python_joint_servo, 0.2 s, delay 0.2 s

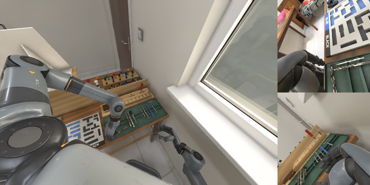R joints -22 29 -31 99 -59 30 155, 363 -19 57, -9 98 -17, 99 6 -16, 30, tips 17 23 123, 26 70 125, 6 70 124, -15 70 121. L joints 71 79 -112 118 -82 65 26, 271 243 47, 11 -17 -98, 96 -25 15, 71, tips 17 13 122, 29 -105 124, 6 -44 75, -13 -40 67. Torso joints 697. Base. Head 20 48. Camera 124 27 666, 63 23 -74, 34 -94 0
right.servo_j([-0.384, 0.513, -0.545, 1.728, -1.032, 0.516, 2.702])
right.gripper.move(0.030)
right.move_thumb(0.017, 0.023, 0.123)
right.move_index(0.026, 0.070, 0.125)
right.move_middle(0.006, 0.070, 0.124)
right.move_ring(-0.015, 0.070, 0.121)
left.servo_j([1.236, 1.377, -1.961, 2.052, -1.437, 1.138, 0.453])
left.gripper.move(0.071)
left.move_thumb(0.017, 0.013, 0.122)
left.move_index(0.029, -0.105, 0.124)
left.move_middle(0.006, -0.044, 0.075)
left.move_ring(-0.013, -0.040, 0.067)
torso.move(0.697)
base.move(0.000, 0.000, 0.000)
head.move(0.352, 0.838)

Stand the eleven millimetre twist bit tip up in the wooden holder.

right.gripper.move(0.031)
right.move_thumb(0.017, 0.023, 0.124)
right.move_middle(0.006, 0.070, 0.125)
left.servo_j([1.214, 1.398, -1.941, 2.033, -1.365, 1.105, 0.534])
left.gripper.move(0.048)
left.move_thumb(0.017, -0.004, 0.122)
left.move_index(0.027, -0.087, 0.121)
